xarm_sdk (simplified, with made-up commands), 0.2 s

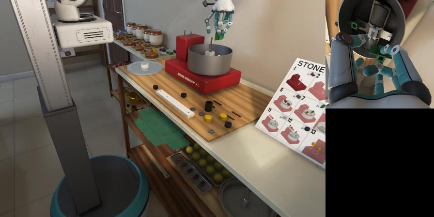R 708 -153 1135, -1 0 -100, 85 -53 0, 45, tips 0 -55 147, 16 -6 146, -12 -17 93, -10 12 147, -52 -17 147. Base. Camera -114 -933 1347, 45 72 -53, 85 -52 0
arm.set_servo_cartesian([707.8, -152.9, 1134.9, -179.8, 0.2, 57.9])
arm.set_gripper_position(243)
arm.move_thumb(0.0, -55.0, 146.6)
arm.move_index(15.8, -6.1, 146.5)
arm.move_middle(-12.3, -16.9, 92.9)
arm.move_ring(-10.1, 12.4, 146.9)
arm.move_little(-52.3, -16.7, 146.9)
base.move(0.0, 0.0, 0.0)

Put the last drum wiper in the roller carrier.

arm.set_servo_cartesian([726.4, -144.0, 1112.2, -179.7, -0.1, 56.1])
arm.set_gripper_position(164)
arm.move_thumb(0.0, -55.2, 146.6)
arm.move_index(9.8, -2.1, 143.0)
arm.move_middle(-12.2, -17.1, 93.3)
arm.move_ring(-4.9, 7.9, 143.9)
arm.move_little(-52.6, -16.7, 146.9)
base.move(0.0, -0.2, 0.0)
